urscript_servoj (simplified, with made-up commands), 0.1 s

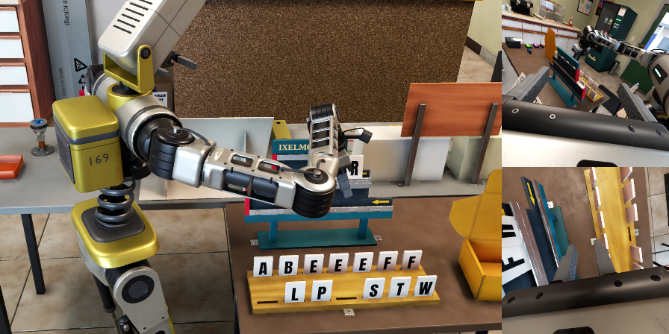R joints 79 48 -76 103 -117 98 73, 503 -259 1035, 28 -22 -94, -40 -91 10, 29. L joints -2 32 53 137 -53 88 -22, 269 241 1222, 38 -92 -7, -92 -39 8, 110. Torso joints 477. Base. Camera -347 -1195 1804, 45 74 -50, 87 -50 4
right: servoj([1.3774, 0.8407, -1.3185, 1.7971, -2.0353, 1.7070, 1.2802])
right: rq_move(189)
left: servoj([-0.0377, 0.5598, 0.9255, 2.3865, -0.9191, 1.5333, -0.3780])
left: rq_move(0)
set_torso([0.477])
set_base([0.000, 0.000, 0.0000])

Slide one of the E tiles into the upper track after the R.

right: servoj([1.2753, 0.9477, -1.3350, 1.9328, -2.0845, 1.6179, 1.3430])
left: servoj([-0.0380, 0.5599, 0.9259, 2.3876, -0.9195, 1.5329, -0.3775])
set_base([0.000, 0.000, -0.0003])
